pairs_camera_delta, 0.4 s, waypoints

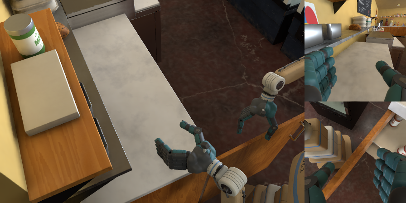R 506 143 1387, -16 88 45, -90 -32 30, 108, tips 0 -69 180, 43 65 184, 14 65 184, -14 65 184, -43 65 184. L 82 138 1075, -71 -49 50, 69 -60 39, 109, tips 0 69 180, 43 -66 184, 14 -66 184, -14 -66 184, -43 -66 184. Camera 2164, -4 -57 -82

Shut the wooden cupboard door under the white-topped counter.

R: position x=+7 y=+37 z=+38 rotation rx=-0.6 ry=+0.0 rz=-0.1 grip=+1 thumb thumb_x=+0 thumb_y=-1 thumb_z=+0 index index_x=+0 index_y=+0 index_z=+0 middle middle_x=+0 middle_y=+0 middle_z=+0 ring ring_x=+0 ring_y=+0 ring_z=+0 little little_x=+0 little_y=+0 little_z=+0 | L: position x=+0 y=-1 z=+1 rotation rx=+0.1 ry=+0.1 rz=+0.0 grip=+1 thumb thumb_x=+0 thumb_y=+1 thumb_z=+0 index index_x=+0 index_y=+0 index_z=+0 middle middle_x=+0 middle_y=+0 middle_z=+0 ring ring_x=+0 ring_y=+0 ring_z=+0 little little_x=+0 little_y=+0 little_z=+0
